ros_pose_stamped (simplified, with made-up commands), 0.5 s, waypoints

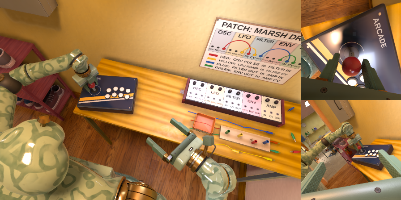R 318 -268 327, 49 86 -12, 80 -50 -33, 110. L 543 151 101, -1 0 -100, 87 -48 -1, 46. Base. Camera 141 -281 897, 44 13 -89, 24 -97 -2
right_pose: {position: {x: 0.3184, y: -0.2679, z: 0.3273}, orientation: {x: -0.701, y: -0.258, z: -0.510, w: 0.426}}
right_gripper: {position: 0.1100}
left_pose: {position: {x: 0.5428, y: 0.1514, z: 0.1014}, orientation: {x: -0.861, y: -0.508, z: 0.004, w: 0.004}}
left_gripper: {position: 0.0462}
base: {forward: 0.0000, left: 0.0000, turn_left: 0.000}

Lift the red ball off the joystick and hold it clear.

right_pose: {position: {x: 0.3182, y: -0.2678, z: 0.3275}, orientation: {x: -0.701, y: -0.259, z: -0.510, w: 0.426}}
left_pose: {position: {x: 0.5432, y: 0.1508, z: 0.1020}, orientation: {x: -1.000, y: -0.001, z: 0.004, w: -0.001}}
